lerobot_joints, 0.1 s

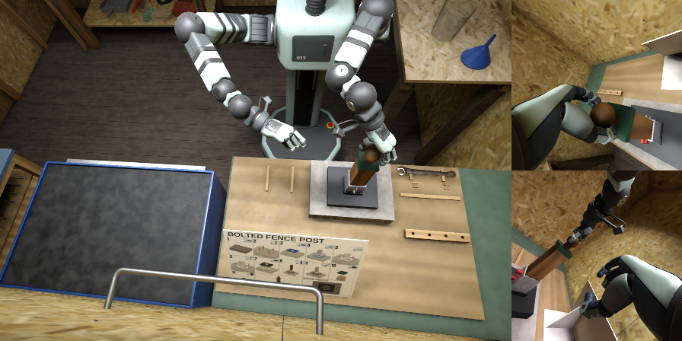R joints 139 37 39 101 -15 -14 -60, 562 -40 357, 31 53 -79, 39 69 61, 20, tips 14 17 90, 14 62 92, 5 36 62, -8 34 56. L joints 146 -11 22 65 69 -47 15, 577 175 362, 0 0 -100, -57 -82 1, 53, tips 13 -7 105, 20 -72 105, 5 -72 105, -8 -34 56. Torso joints 707. Base. Camera 960 -54 1136, -38 -12 -92, -9 99 -9
{"right_j1.pos": 138.7, "right_j2.pos": 37.4, "right_j3.pos": 38.6, "right_j4.pos": 101.0, "right_j5.pos": -14.7, "right_j6.pos": -13.6, "right_j7.pos": -59.6, "right_grip.pos": 25, "right_thumb_x.pos": 13.7, "right_thumb_y.pos": 16.7, "right_thumb_z.pos": 90.5, "right_index_x.pos": 14.0, "right_index_y.pos": 62.0, "right_index_z.pos": 91.5, "right_middle_x.pos": 5.2, "right_middle_y.pos": 36.2, "right_middle_z.pos": 61.9, "right_ring_x.pos": -8.2, "right_ring_y.pos": 34.0, "right_ring_z.pos": 55.5, "left_j1.pos": 145.9, "left_j2.pos": -11.1, "left_j3.pos": 21.9, "left_j4.pos": 65.1, "left_j5.pos": 68.8, "left_j6.pos": -46.9, "left_j7.pos": 14.6, "left_grip.pos": 65, "left_thumb_x.pos": 12.7, "left_thumb_y.pos": -6.6, "left_thumb_z.pos": 104.8, "left_index_x.pos": 19.7, "left_index_y.pos": -71.8, "left_index_z.pos": 105.4, "left_middle_x.pos": 5.3, "left_middle_y.pos": -72.0, "left_middle_z.pos": 105.1, "left_ring_x.pos": -8.3, "left_ring_y.pos": -33.8, "left_ring_z.pos": 55.8, "t1.pos": 706.8, "forward.pos": 0.0, "left.pos": 0.0, "turn_left.pos": 0.0}

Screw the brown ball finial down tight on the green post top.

{"right_j1.pos": 138.5, "right_j2.pos": 37.4, "right_j3.pos": 38.5, "right_j4.pos": 100.7, "right_j5.pos": -14.8, "right_j6.pos": -13.8, "right_j7.pos": -59.6, "right_grip.pos": 24, "right_thumb_x.pos": 13.6, "right_thumb_y.pos": 16.4, "right_thumb_z.pos": 90.4, "right_index_x.pos": 13.9, "right_index_y.pos": 62.1, "right_index_z.pos": 91.5, "right_middle_x.pos": 5.2, "right_middle_y.pos": 36.5, "right_middle_z.pos": 61.5, "right_ring_x.pos": -8.2, "right_ring_y.pos": 34.2, "right_ring_z.pos": 55.0, "left_j1.pos": 145.6, "left_j2.pos": -11.3, "left_j3.pos": 21.7, "left_j4.pos": 64.7, "left_j5.pos": 68.7, "left_j6.pos": -47.1, "left_j7.pos": 14.4, "left_grip.pos": 53, "left_thumb_x.pos": 12.7, "left_thumb_y.pos": -12.6, "left_thumb_z.pos": 104.8, "left_index_x.pos": 19.7, "left_index_y.pos": -66.8, "left_index_z.pos": 105.4, "left_middle_x.pos": 5.3, "left_middle_y.pos": -66.9, "left_middle_z.pos": 105.1, "left_ring_x.pos": -8.3, "left_ring_y.pos": -33.8, "left_ring_z.pos": 55.2, "t1.pos": 706.8, "forward.pos": -0.2, "left.pos": 0.0, "turn_left.pos": 0.0}
